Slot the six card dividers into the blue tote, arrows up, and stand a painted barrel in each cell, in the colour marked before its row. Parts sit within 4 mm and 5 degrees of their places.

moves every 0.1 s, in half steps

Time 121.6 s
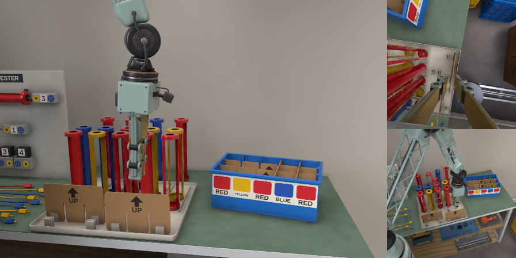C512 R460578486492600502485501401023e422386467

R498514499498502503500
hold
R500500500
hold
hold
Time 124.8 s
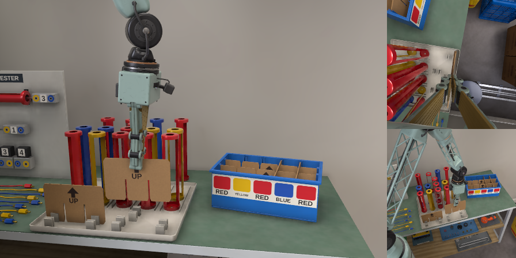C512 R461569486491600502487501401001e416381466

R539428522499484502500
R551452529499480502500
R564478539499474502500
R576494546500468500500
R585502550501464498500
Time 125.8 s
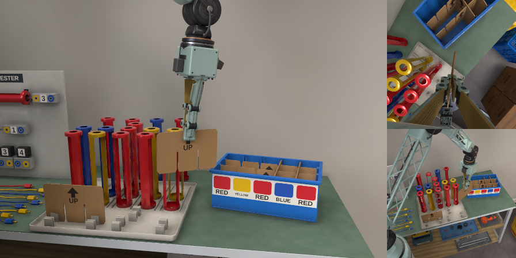C512 R496558506489599496537500407001e427394477

R588502553501462496500
R588502553502464497500
R588502553502464497500
R589504551504462495500
R588504553502462494500
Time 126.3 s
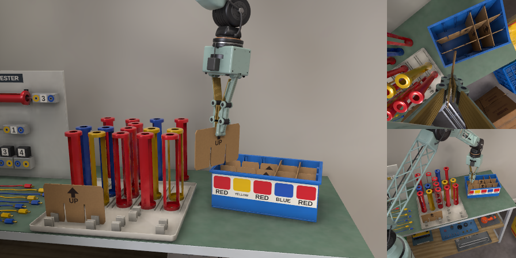C512 R521557521490599493568501426001e439409485

R590504554501462496500
R590504554501462496500
R589504551502462497500
R582504548504466495500
R573506543504470495500
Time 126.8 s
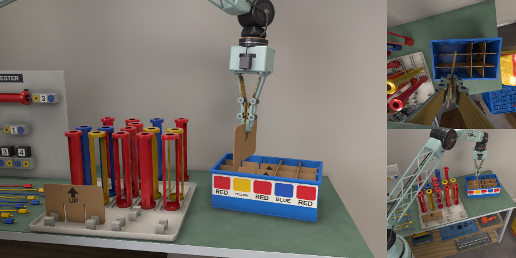C512 R543557534493599491588502452001e450430494

R557510534501476496500
R543514526501482496500
R525518517501490496500
R510518507502494497500
R502512501
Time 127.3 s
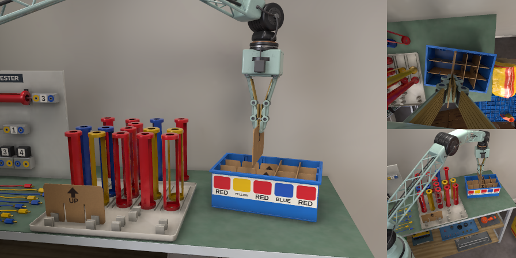C512 R552561540496599490594500465001e455442498

R503508500
hold
hold
hold
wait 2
R498504499
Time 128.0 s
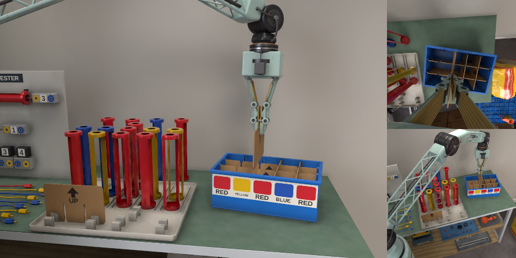C512 R553562540497600491594500466001e455442497

R497510500
R499518502
R500526500
R500536500
R500546500
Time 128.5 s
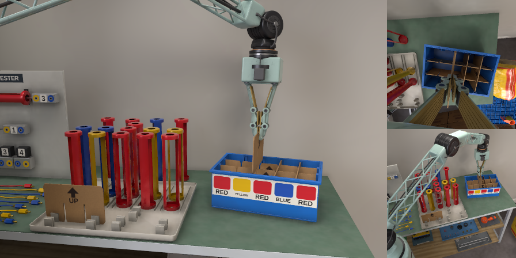C512 R552567540496600491594500466001e456445498

R502562501
R502576501
R500584500
R500580500
R500568500
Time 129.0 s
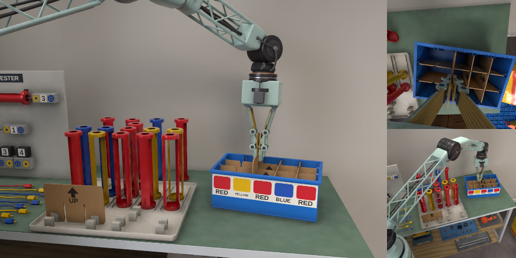C512 R552586540496599491594501466001e459455500

R500554500
R500536500
R500524500501500498517
R500512500
hold
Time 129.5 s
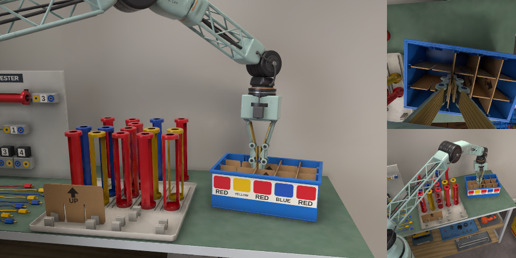C512 R552595540496600491594500466010e460459500

hold
hold
hold
hold
hold
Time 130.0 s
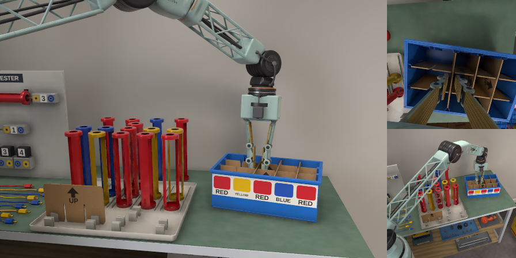C512 R552595540497600491594500466023e460459500

R500486500
R500470500
R498448499
R494440495499502502500
R481448483499508502500
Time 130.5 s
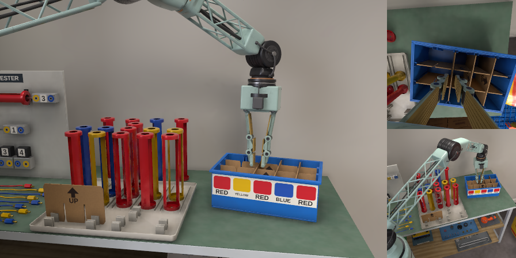C512 R552586540497600491594500465023e459453499

R465466470499512502500
R443484453498518503500
R423490443496524505500
R410494436498528506500
R406494435498528506500
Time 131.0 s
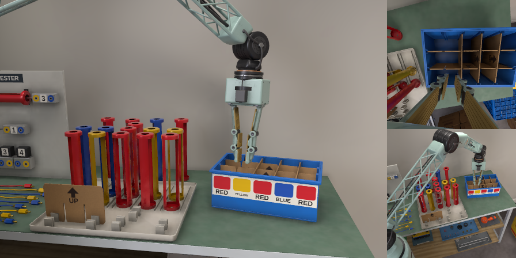C512 R536581528494599491586500449023e452433493

R405494437498530506500
R403494443497530508500
R400494446497530508500
R398496449495530509500
R394494454495530509500
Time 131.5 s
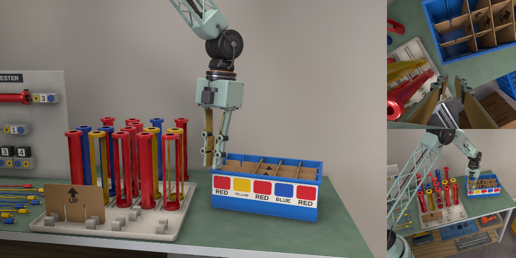C512 R511580513490599492570502428023e442414485

R395496460495530509500
R392496463497532508500
R390496466497532508500
R389494470498530509500
R390496476497530510500
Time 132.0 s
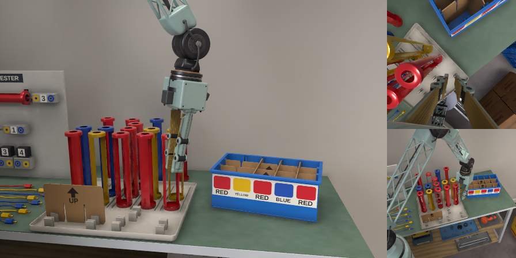C512 R483579503485599495548502412023e432400480

R387496479495532509500
R388496485497532508500
R387496489498530509500
R386494493498530509500
R386496498498530509500
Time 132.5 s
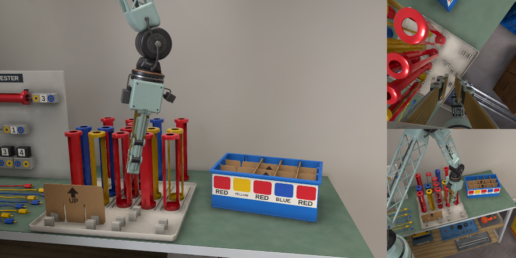C512 R453578499480598498521502402023e422389478

R386496501498530509500
R388496505498530509500
R389496510498528509500
R392496513498526506500
R403498514500524507500
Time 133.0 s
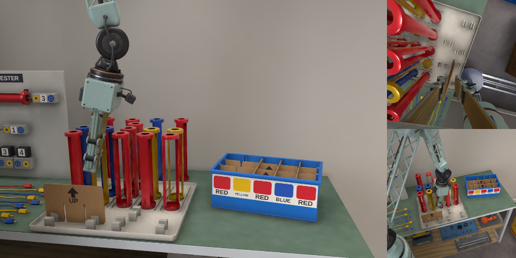C512 R424577500478597502496501400023e411382481

R423504511500520507500
R447510510500514507500
R471514508501508506500
R488516506
R496514502
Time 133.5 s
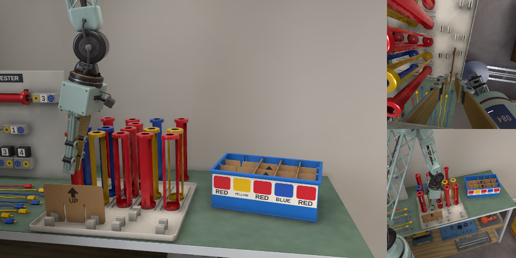C512 R412579502476597504485500401023e409382485

hold
hold
hold
R500512500
R500526500
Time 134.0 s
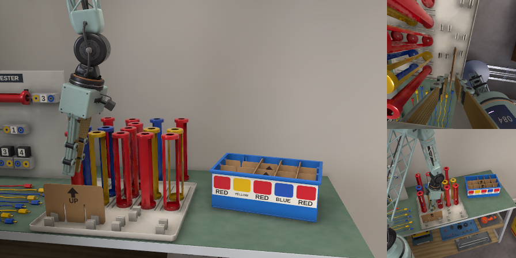C512 R411580502475597504485500401023e411384486

R500542500
R500550500
R500554500
R501548498
R501534498
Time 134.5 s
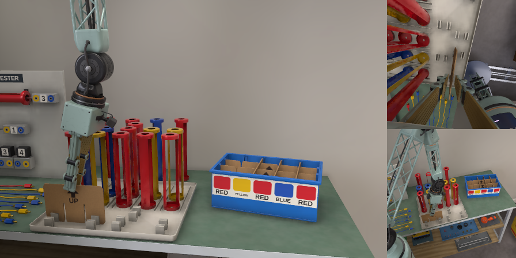C512 R411593502474596504485500401023e420394491

R500522500
R500510500
R500504500
hold
R500500500500500500477
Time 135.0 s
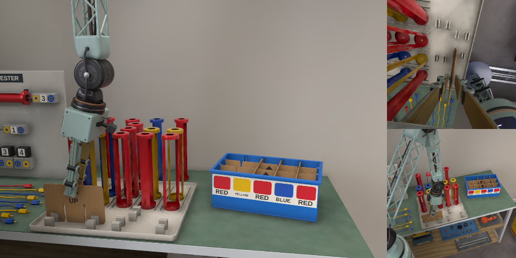C512 R411596502474597504485500401023e423397493

hold
hold
hold
hold
hold
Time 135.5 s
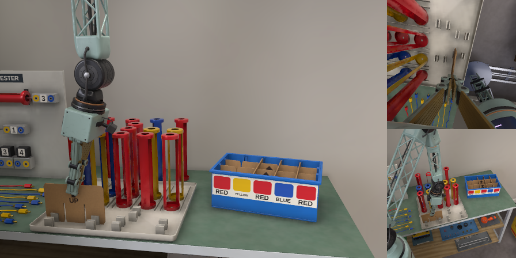C512 R411596502474597504485500401002e423397493

R500498500
R500486500
R500470500
R500440500
R500416500
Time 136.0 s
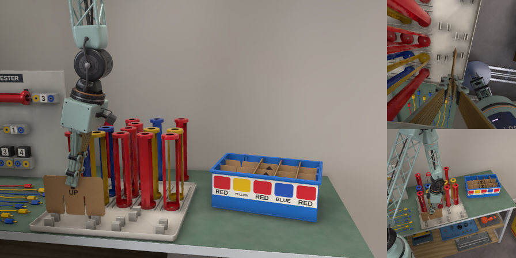C512 R412587502475597504484500401001e418391490

R506398499500498500500
R517396501499494502500
R539402502499490502500
R559414502498484503500
R582434502498478503500
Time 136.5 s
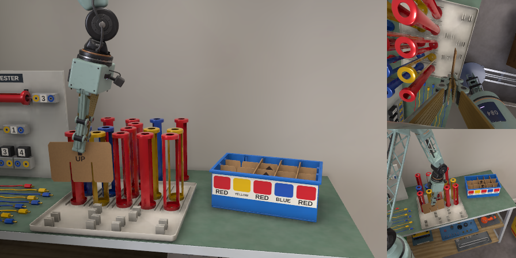C512 R420562503475597502493500400001e400374477

R599454503499472502500
R609478503500470500500
R612492503500468500500
R613500504500468497500
R615502505500468497500
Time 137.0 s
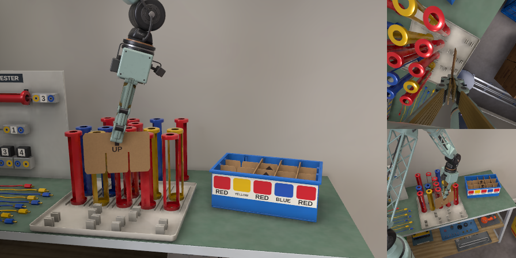C512 R448557503473596495521501402001e409379476

R615502505499468494500
R615504508499468494500
R614504512501468496500
R614502519500466497500
R612502525500466497500
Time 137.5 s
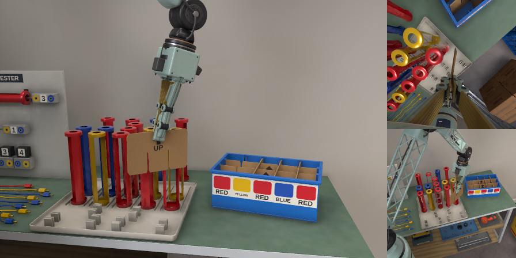C512 R477557506475596488548501412001e422391480

R610504531499466494500
R608504537499466494500
R604504545501466496500
R602502551501466496500
R599504556501468496500
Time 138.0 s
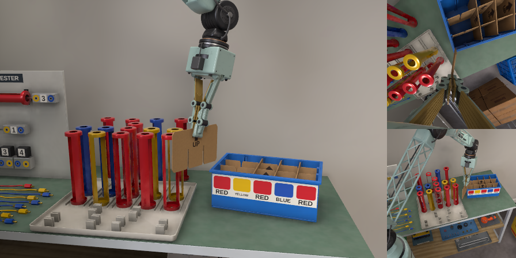C512 R504557517480596481571501430001e434406488

R596504562501468496500
R594504568501468496500
R588504573501468496500
R584504575502468494500
R578506573504470495500
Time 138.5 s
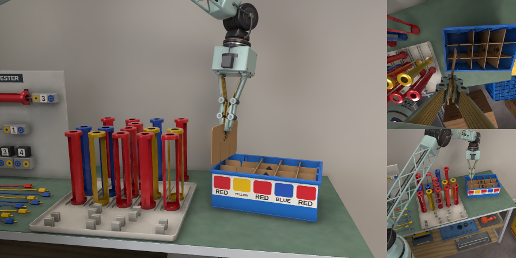C512 R527557535486596477588501452001e444426500

R570506566502472497500
R557510554501478496500
R541516539501484496500
R523518523
R510518510
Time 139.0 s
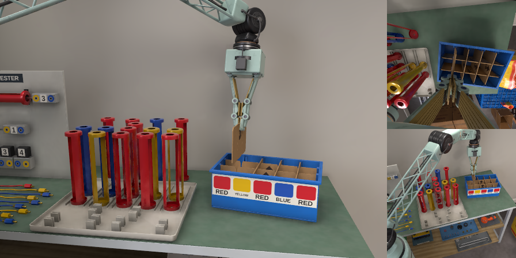C512 R538560545491596475594500465001e449443508

R503514502501498498500
hold
hold
R500500500
hold
hold
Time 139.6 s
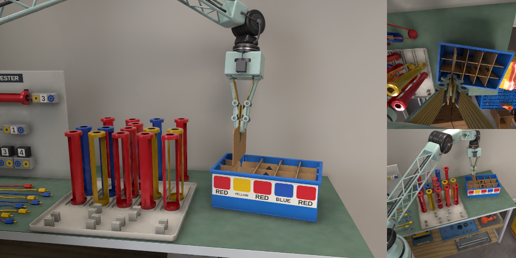C512 R538561546491597476594500465001e449443508

hold
R499506502
R499510502
R499518502
R500524500
R500536500
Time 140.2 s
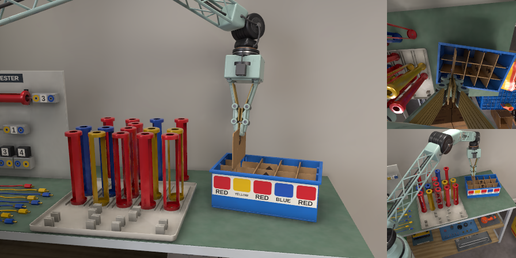C512 R538565546491597476594500465001e450445509

R500546500
R500562500
R502576501
R500584500
R500580500
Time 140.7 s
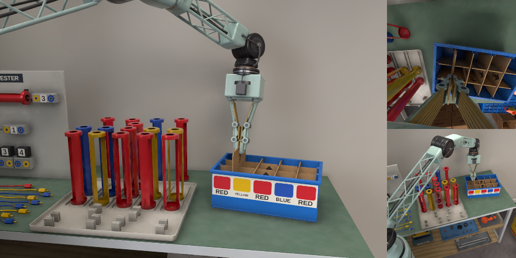C512 R538580546491596475594500465001e453454510

R500568500
R500554500
R500538500
R500524500501500498517
hold
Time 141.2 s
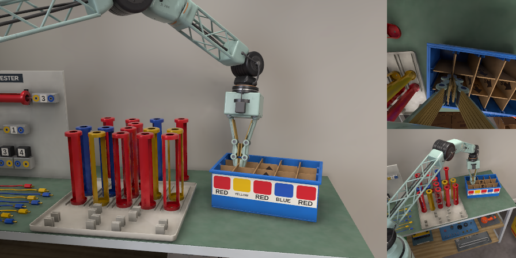C512 R538595546491596475594500465003e455461512

R500504500
hold
hold
hold
hold
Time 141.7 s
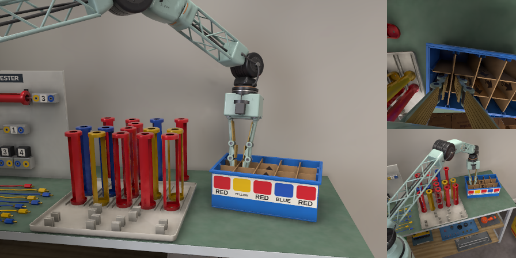C512 R538595546491597476594500465023e455461512

R500486500
R500470500
R499448502
R495434506503502500540
R482434517505506496540
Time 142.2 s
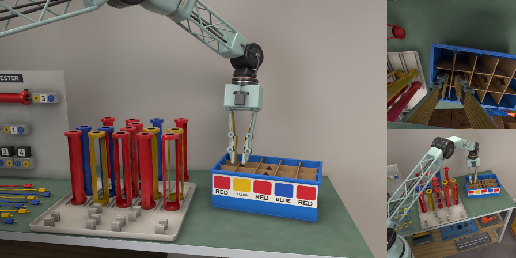C512 R537586546492597476594499465024e453454511

R468440528508510493540
R452448546512516491535
R442448559516522489500
R434446563518524486500
R432446566521524486500
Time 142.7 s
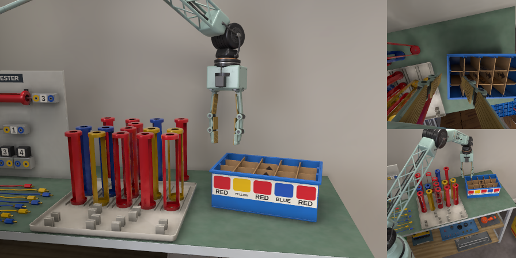C512 R525572558499599488587495451069e440430511

R430444565520524487500
R433444564520524487500
R433446564520524487500
R433446564520524487500
R433446564520524487500
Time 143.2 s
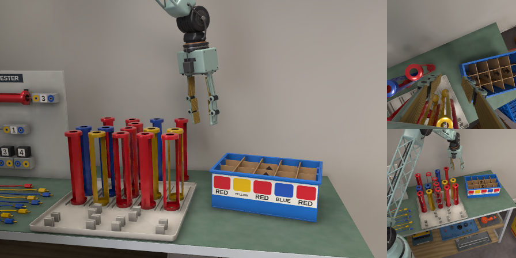C512 R507558575513599504573494432069e421407511

R433448564520522487500
R435448561519522489500
R441454558519520489500
R449472549515518491500
R458492538512514494500
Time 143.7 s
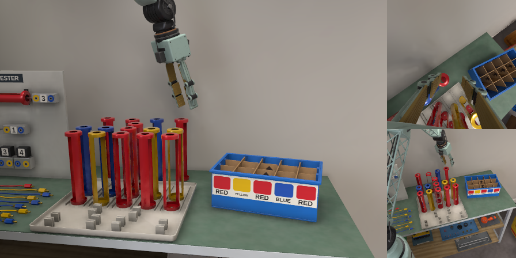C512 R491546590526595516558498418069e403393511

R472518529508508496500
R483534519505506496500
R490536510
R496526502
R501512498
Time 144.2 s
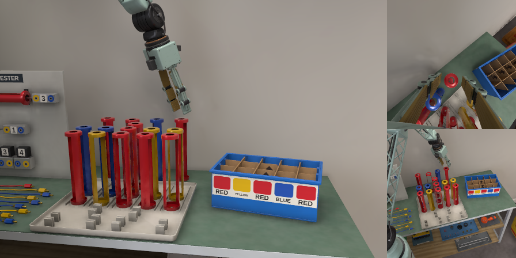C512 R486552595530594518553499415069e401394515

hold
hold
hold
hold
hold
R501512498
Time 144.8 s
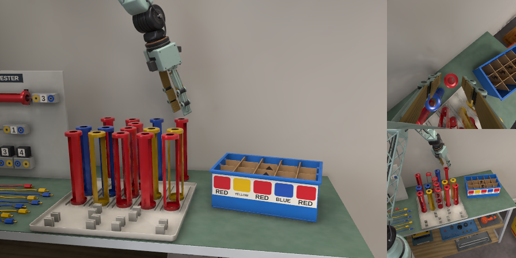C512 R487553595530594518553500415069e401395515

R503526500
R503542500
R502546501
R500540500
R500526500
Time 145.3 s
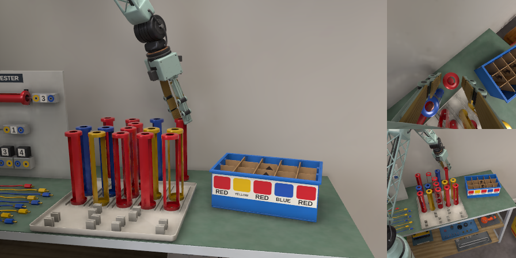C512 R487562595530594518553499415069e404399519

hold
R500504500
hold
R500500500500500500478
hold
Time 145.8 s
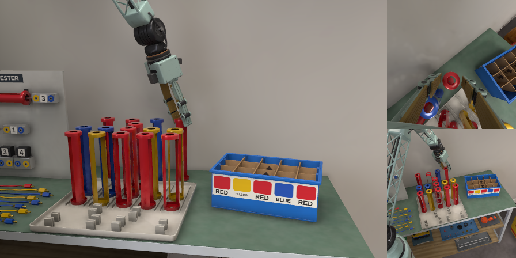C512 R487564595530594518553500415069e405400519

hold
hold
hold
hold
R500498500
R500486500502500501494
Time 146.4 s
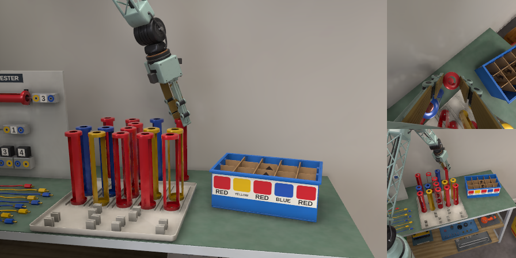C512 R487563595530594518553499415052e405400519

R500468500
R500438500500500500500
R500412500
R504394498
R509392495
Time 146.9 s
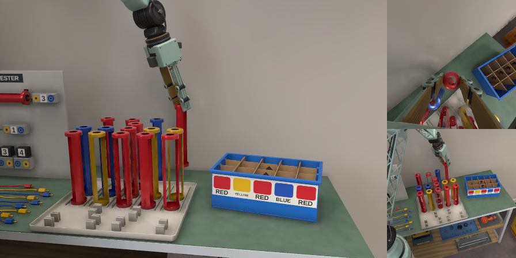C512 R487549595530594519553500415052e399392513

R520396490
R532404484
R547428478500502500500
R558454471
R576480463501504498500
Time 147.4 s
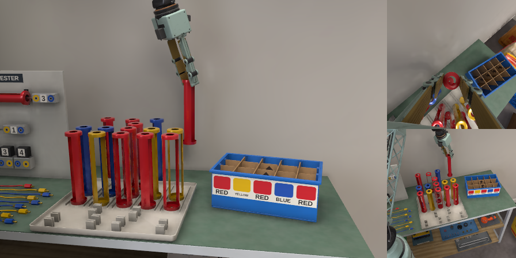C512 R497525590529594518553500415052e399386504

R590494455
R598502452501504498500
R600502448
R600498448501504496500
R600500448501504496500
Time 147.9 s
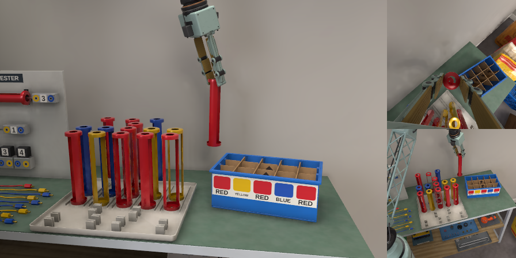C512 R518524579528594518551501414052e412392499

R599498450501504496500
R602500450500504497500
R602500450501504496500
R600500448501504496500
R599500447501504496500
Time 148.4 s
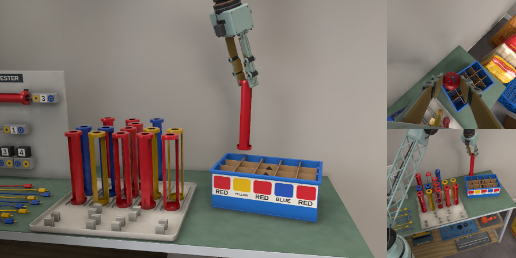C512 R547524564529594517548501412052e428403494

R602498450501506496500
R601502451
R599502450499504494500
R600500448499504494500
R601500451501504496500
